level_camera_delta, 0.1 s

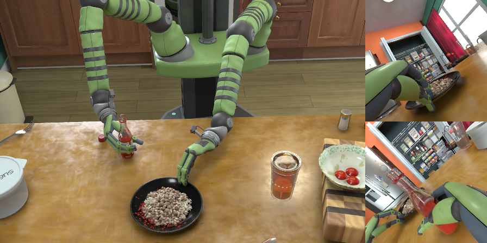R -199 1083 1229, 84 29 -45, -47 0 -88, 19, tips 14 26 149, 22 63 141, 5 57 143. L -32 1111 1071, -37 69 -62, 35 72 60, 8, tips 15 -26 147, 23 -49 144, 6 -50 144. Camera 1139, -2 63 78, 100 3 0

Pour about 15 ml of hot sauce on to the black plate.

R500501500500500500485t503533495i498479493m500485494 L500501500500500500492t500497500i499502499m500502499
